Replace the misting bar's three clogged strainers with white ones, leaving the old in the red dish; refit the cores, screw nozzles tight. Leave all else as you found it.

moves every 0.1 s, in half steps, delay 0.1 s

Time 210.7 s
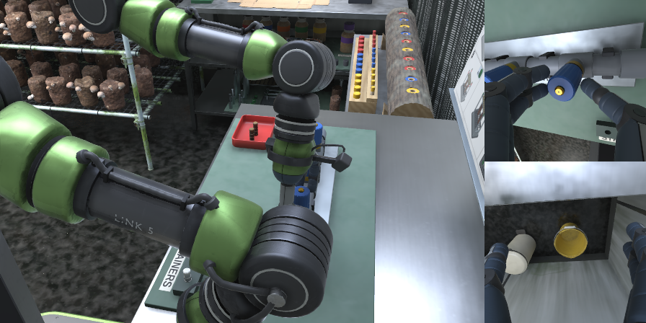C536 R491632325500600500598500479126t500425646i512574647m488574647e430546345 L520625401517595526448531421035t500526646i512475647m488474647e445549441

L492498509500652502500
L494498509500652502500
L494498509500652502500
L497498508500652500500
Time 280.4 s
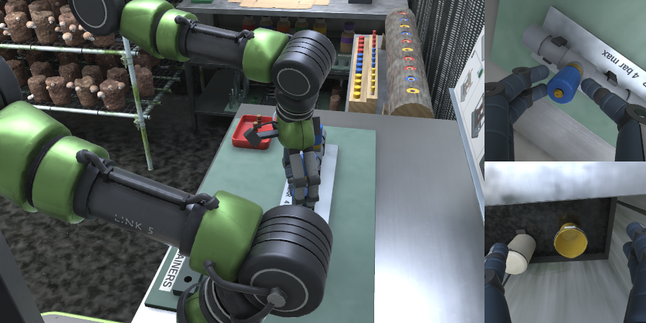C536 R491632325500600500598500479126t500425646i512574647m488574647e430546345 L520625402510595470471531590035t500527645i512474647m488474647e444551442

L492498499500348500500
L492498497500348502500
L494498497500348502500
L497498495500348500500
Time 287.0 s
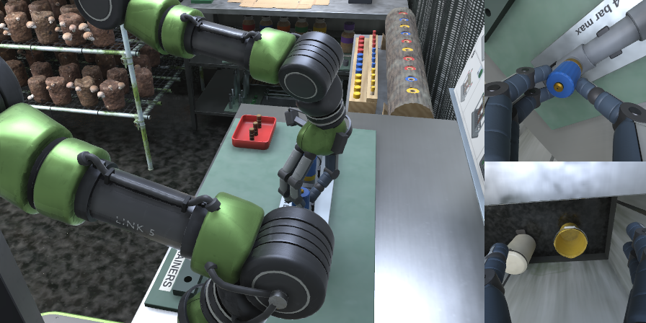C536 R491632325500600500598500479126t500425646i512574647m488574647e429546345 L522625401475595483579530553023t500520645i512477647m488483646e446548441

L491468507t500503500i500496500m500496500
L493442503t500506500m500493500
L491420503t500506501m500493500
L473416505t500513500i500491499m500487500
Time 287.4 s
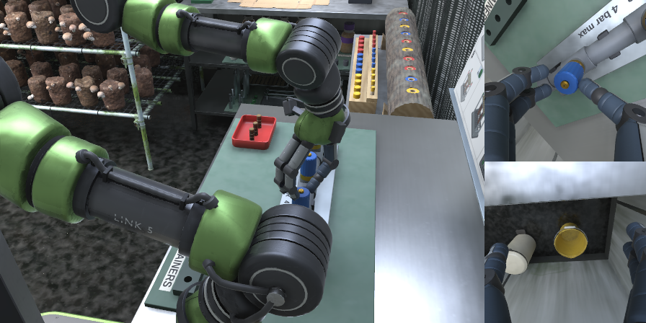C536 R491632325500600500598500479126t500425646i512574647m488574647e430546345 L521619402474595483580531552033t500525645i512473647m488476646e445550442

L445424511t500518500i500484499m500482500
L418440518t500515500
L401454523
L411470523m500496500
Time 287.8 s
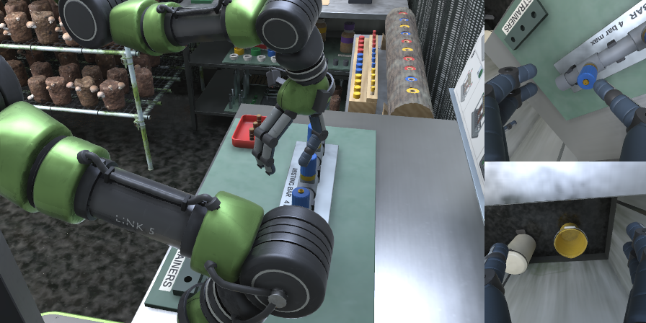C536 R491632325500600500598500479126t500425646i512574647m488574647e430546345 L512607404475595483580530552066t500542645i512460646m488460646e438557445

L434482517
L464492510
hold
hold
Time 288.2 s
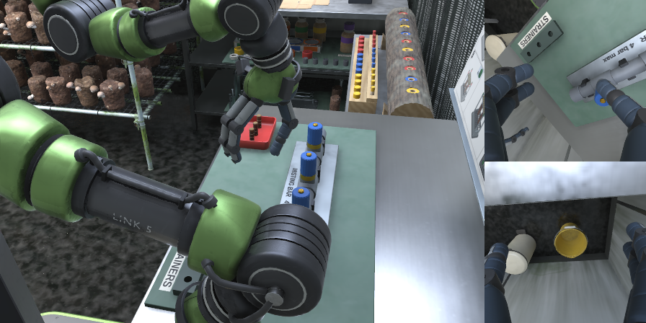C536 R490632325500600500598500479126t500425646i512574647m488574647e430546345 L502604407475595483580531552069t500544645i512458646m488457646e428565448

hold
hold
hold
hold
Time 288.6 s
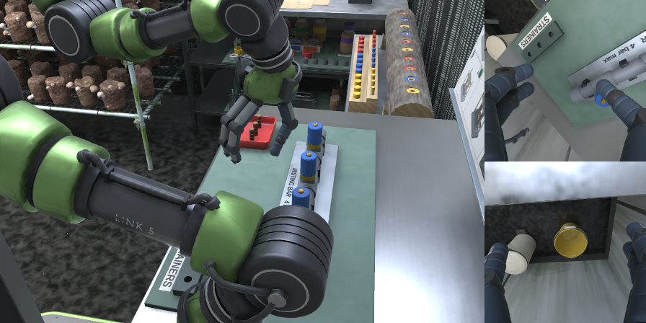C536 R491632325500600500598500479126t500425646i512574647m488574647e430546345 L502604406474595483580531552069t500544645i512458646m488457646e428565448

hold
L500500502
hold
hold
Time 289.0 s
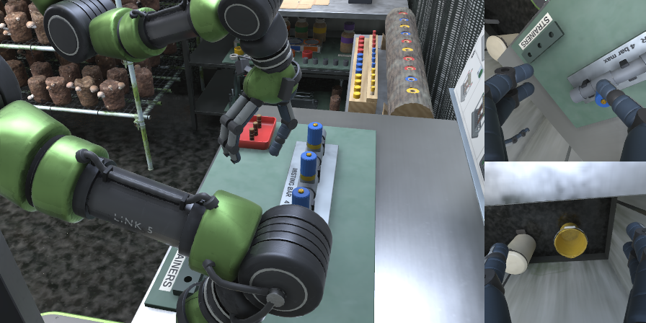C536 R491632325500600500598500479126t500425646i512574647m488574647e430546345 L502604407474595483580531552069t500544645i512458646m488457646e428565448

hold
hold
hold
hold
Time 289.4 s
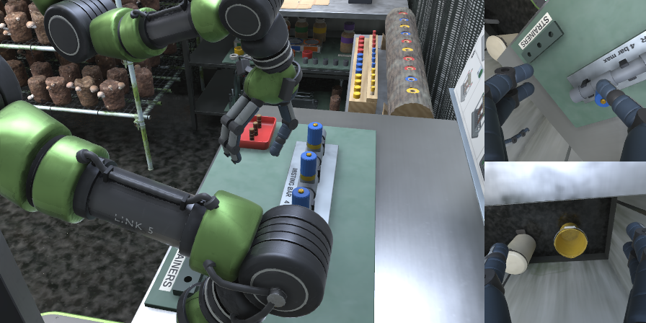C536 R491632325500600500598500479126t500425646i512574647m488574647e430546345 L502604407474595483580531552069t500544645i512458646m488457646e428565448

hold
hold
hold
hold
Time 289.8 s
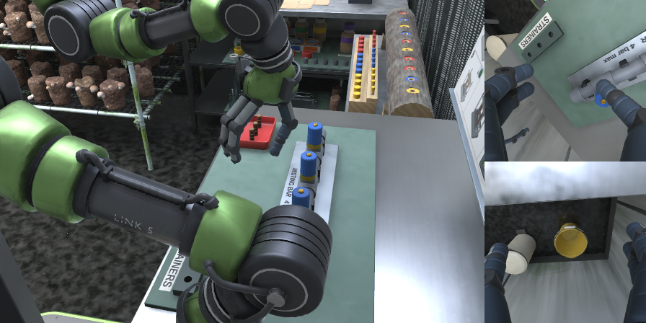C536 R491632325500600500598500479126t500425646i512574647m488574647e430546345 L502604407474595483580531552069t500544645i512458646m488457646e428565448

done
